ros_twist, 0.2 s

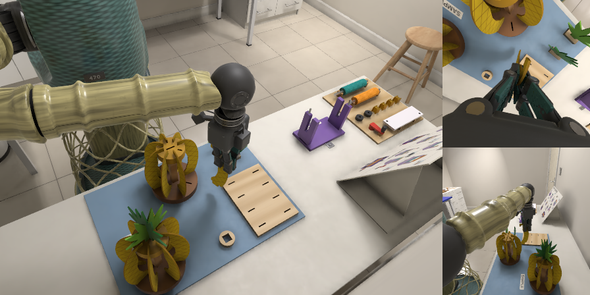R 636 255 163, 1 0 -100, -48 88 -1, 2. Camera 1047 52 760, -59 27 -76, 36 93 5

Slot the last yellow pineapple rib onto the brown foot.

twist: {linear: {x: -0.081, y: -0.094, z: -0.012}, angular: {x: 0.01, y: 0.01, z: 1.32}}
gripper: {position: 0.000}
